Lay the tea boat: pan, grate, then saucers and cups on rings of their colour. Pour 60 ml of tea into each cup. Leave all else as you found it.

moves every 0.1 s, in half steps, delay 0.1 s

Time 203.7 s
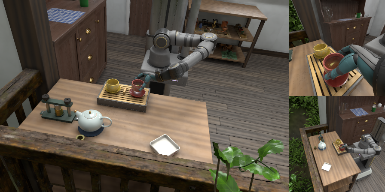C537 R505663489433567467456500590062t513498605i518573606m503573606e599617539

hold
hold
hold
hold
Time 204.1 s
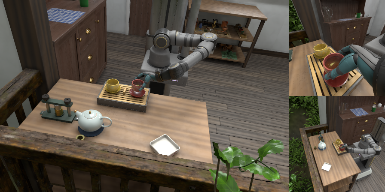C537 R505663489433567467456500590062t513498605i518573606m503573606e599617539

hold
hold
hold
hold
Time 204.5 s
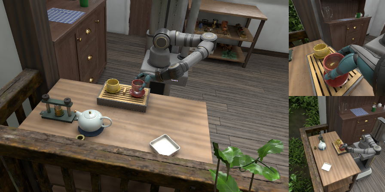C537 R505663489433567467456500590062t513498605i518573606m503573606e599617539

hold
hold
hold
hold
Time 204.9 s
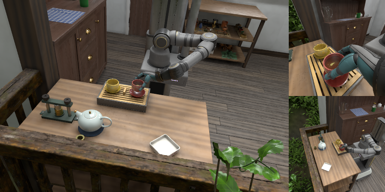C537 R505663489433567467456500590062t513498605i518573606m503573606e599617539

hold
hold
hold
Rt500512501i499491500m501495500
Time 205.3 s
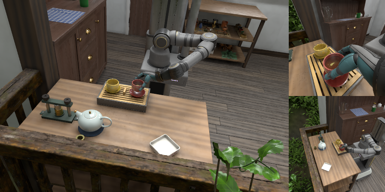C537 R505663489433567467456500590062t513498605i518573606m503573606e599617539

hold
hold
hold
hold
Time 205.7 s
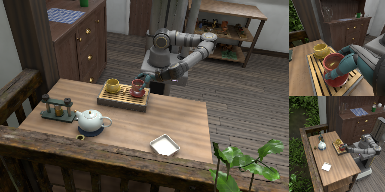C537 R505663489433567467456500590062t512499605i517573606m504573606e599617539

hold
hold
hold
R498502498
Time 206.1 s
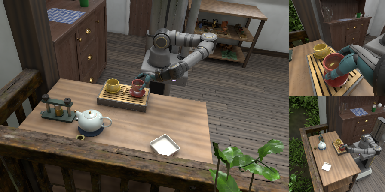C537 R505663489433567467456500590062t512499605i517573606m504573606e599617539

R498506498
R498514500
R498520500
R498522500
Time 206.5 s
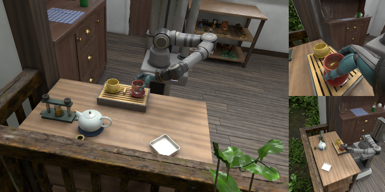C537 R505664488433567467456500590062t512499605i517573606m504573606e599618539

R500518500
R500514500
R498510500
hold
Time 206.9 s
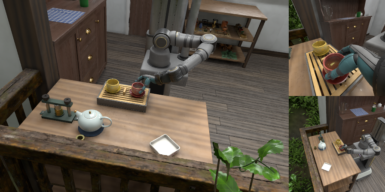C537 R505668488433567467456500590062t512499605i517573606m504573606e599619539

hold
hold
hold
hold
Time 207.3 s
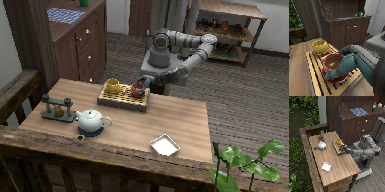C537 R505669488433567467456500590062t512499605i517573606m504573606e599619538

R498500500t501508501i499493500m501496499
Rt500502500i500498500m500499500
Rt500499500i500501500m500501500
Rt500499500i500502500m500502500
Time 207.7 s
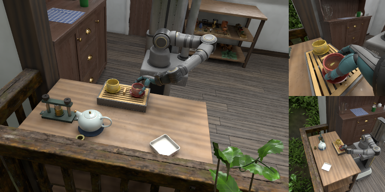C537 R505669488433567467456500590063t512498605i517573606m504573606e599619538

Rt500499500i500502500m500502500
Rt500499500i500502500m500503500
Rt500494498i500508500m500508500
Rt501491497i500512499m500513500
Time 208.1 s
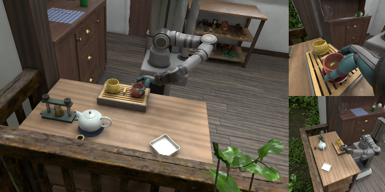C537 R505669488433567467456500590068t512496605i518576606m504576606e599619538

hold
Rt501497499m500506499
Rt500501500
Rt500503502i500501500
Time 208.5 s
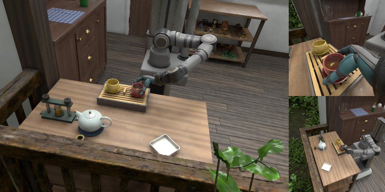C537 R505669488433567467456500590081t513488602i518588605m504588606e599619538

Rt500502501
hold
hold
hold
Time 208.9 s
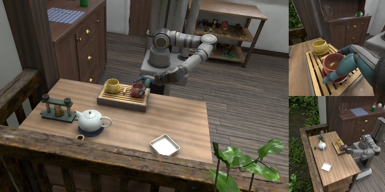C537 R505669488433567467456500590081t513490603i518587605m504588605e599619538

hold
hold
hold
hold
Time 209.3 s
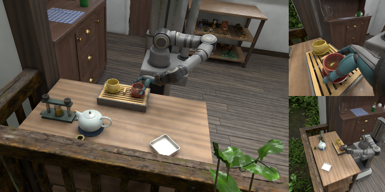C537 R505669488433567467456500590081t513490603i518587605m504588605e599619538

hold
hold
hold
hold
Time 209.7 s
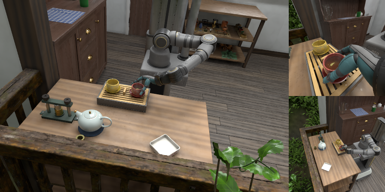C537 R505669488433567467456500590081t513490603i518587605m504588605e599619538

hold
hold
hold
hold
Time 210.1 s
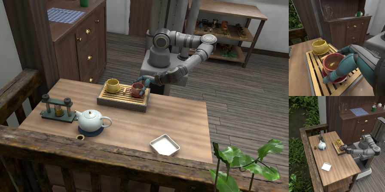C537 R505669488433567467456500590081t513490603i518587605m504588605e599619538

hold
hold
hold
hold
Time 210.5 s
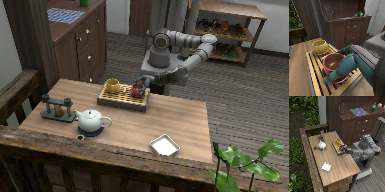C537 R505669488433567467456500590081t513490603i518587605m504588605e599619538

hold
hold
hold
hold
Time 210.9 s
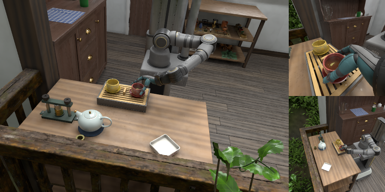C537 R505669488433567467456500590081t513490603i518587605m504588605e599619538

hold
hold
hold
hold
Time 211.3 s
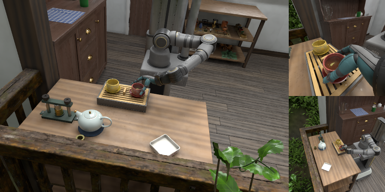C537 R505669488433567467456500590081t513490603i518587605m504588605e599619538

hold
hold
hold
hold
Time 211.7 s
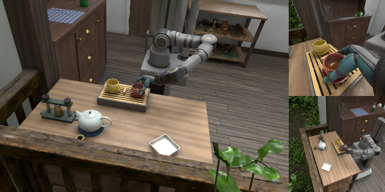C537 R505669488433567467456500590081t513490603i518587605m504588605e599619538

hold
hold
hold
hold
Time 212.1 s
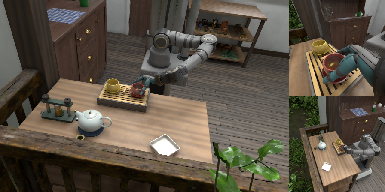C537 R505669488433567467456500590081t513490603i518587605m504588605e599619538

hold
hold
hold
hold
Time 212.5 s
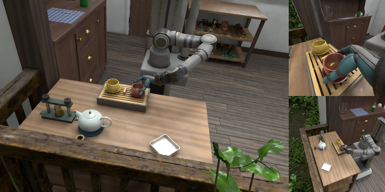C537 R505669488433567467456500590081t513490603i518587605m504588605e599619538

hold
hold
hold
hold
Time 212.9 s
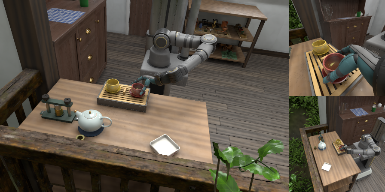C537 R505669488433567467456500590081t513490603i518587605m504588605e599619538

hold
hold
hold
hold
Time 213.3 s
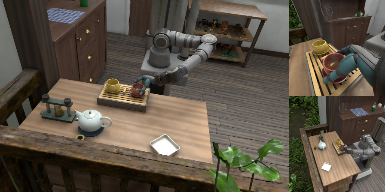C537 R505669488433567467456500590081t513490603i518587605m504588605e599619538

hold
Rt500502501i500499500m500498500
R502494502t500497499i500504498m500504499
R507486505t500490495i500512494m500510495
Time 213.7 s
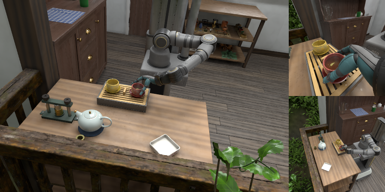C537 R505669488433567467456500590081t513490603i518587605m504588605e599619538

R517472509500500502500t499486493i500517491m500514493
R521460509t499485490i500522487m500517489
R516450502498498500500t498487490i500516488m500512491
R501448490499496496500t498492492i500508492m500509493
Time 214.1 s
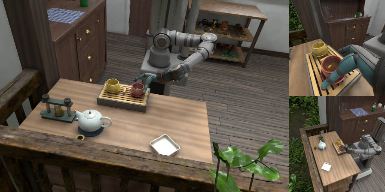C537 R507664490433566467456500590081t512477597i517600599m503602598e599618542

R470460467497490490500i500505494
R441478445499488482500i500503497m500502498
R420492428498484475500t502499499
R411498418498482473500
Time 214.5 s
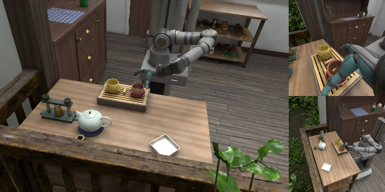C537 R504657485438569463452504588081t510470589i517610590m503611591e597612539

R405500415498480473500
R405502415500480474500
R405506415500482474500
R405510415500482472500
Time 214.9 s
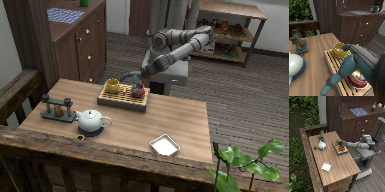C537 R488658470455578457444513582081t512469589i517610590m503611591e583601521

R405514415502482472500
R405514415502480472500
R411514418502480474500
R416514423501482476500
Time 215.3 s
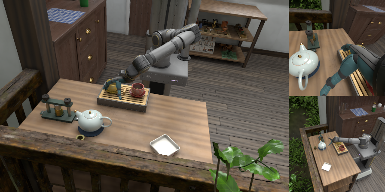C537 R472660455474585454439522576081t512469589i517610590m503611591e561596507

R431512435501486478500
R443512447501488482500
R461508464500492488500
R475506478499494492500
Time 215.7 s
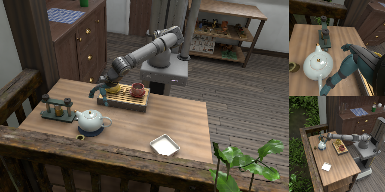C537 R459662443490588454436530570081t512469589i517610590m503611591e540599500

R490502488
hold
hold
hold
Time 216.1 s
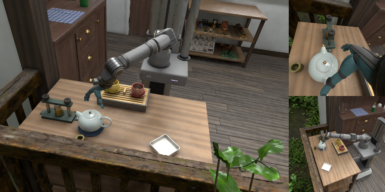C537 R456663440495588453435532569081t512469589i517610590m503611591e534601499

hold
hold
hold
hold
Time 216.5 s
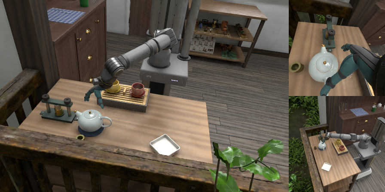C537 R456663440495588453435532569081t512469589i517610590m503611591e534601499

hold
hold
hold
hold
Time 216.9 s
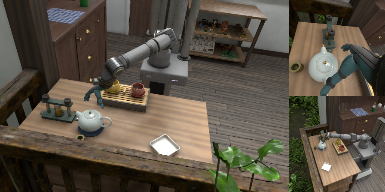C537 R456663440495588453435532569081t512469589i517610590m503611591e534601499

hold
hold
hold
hold
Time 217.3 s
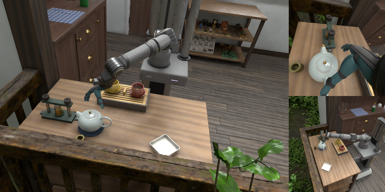C537 R456663440494588453435532569081t512469589i517610590m503611591e534601499

hold
hold
hold
hold
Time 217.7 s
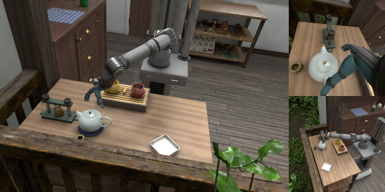C537 R456663440495588453435532569081t512469589i517610590m503611591e534601499

hold
hold
hold
hold
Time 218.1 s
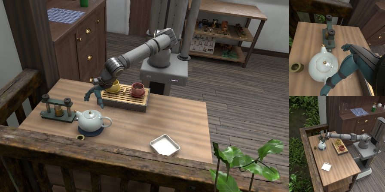C537 R456663440495588453435532569081t512469589i517610590m503611591e534601499

hold
hold
hold
hold
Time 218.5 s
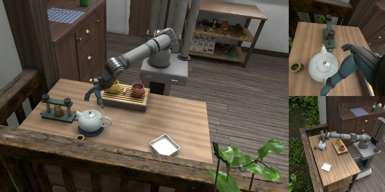C537 R456663440495588453435532569081t512469589i517610590m503611591e534601499

hold
hold
hold
hold
